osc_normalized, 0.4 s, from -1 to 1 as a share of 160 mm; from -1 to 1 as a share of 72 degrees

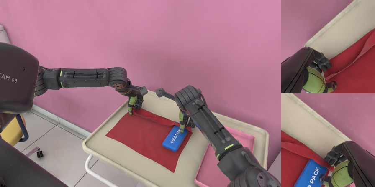R 600 -112 812, -9 0 -100, 100 -2 -9, 33, tips 15 23 124, 21 71 126, 4 71 125, -13 72 122, -28 73 109. L 593 121 801, -10 0 -100, -99 1 10, 34, tips 15 -22 124, 21 -71 125, 4 -71 125, -12 -71 121, -28 -73 109. Base. Camera 23 -250 1381, 70 42 -58, 52 -85 1

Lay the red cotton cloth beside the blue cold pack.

[-0.391, -0.009, 0.019, 0.003, -0.024, 0.001, 0.29, 0.000, 0.000, 0.000, 0.000, 0.000, 0.000, 0.000, 0.000, 0.000, 0.000, 0.000, 0.000, 0.000, 0.000, 0.000, -0.380, 0.020, 0.042, 0.001, -0.021, -0.001, 0.29, 0.000, 0.000, 0.000, 0.000, 0.000, 0.000, 0.000, 0.000, 0.000, 0.000, 0.000, 0.000, 0.000, 0.000, 0.000, 0.000, 0.000, 0.000]
